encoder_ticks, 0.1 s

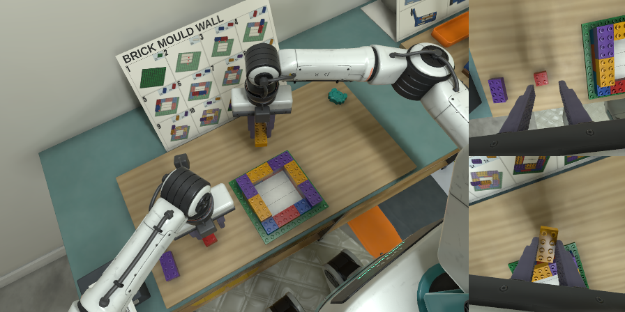R joints 92 13 -85 72 -91 96 -89, 531 -49 111, 1 0 -100, -54 -84 0, 30. L joints 97 50 -89 117 97 -94 61, 395 193 115, 0 0 -100, -12 -99 0, 45. Torso joints 321. Base. Camera 206 196 834, 39 -19 -90, -56 -83 -6
3094,2198,1086,2864,1017,3142,1035,30,3151,2611,1038,3382,3152,984,2742,45,321,0,0,2048

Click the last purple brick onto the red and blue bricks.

3094,2223,1095,2955,1033,3153,1211,0,3135,2704,1040,3376,3134,979,2631,45,321,0,0,2048
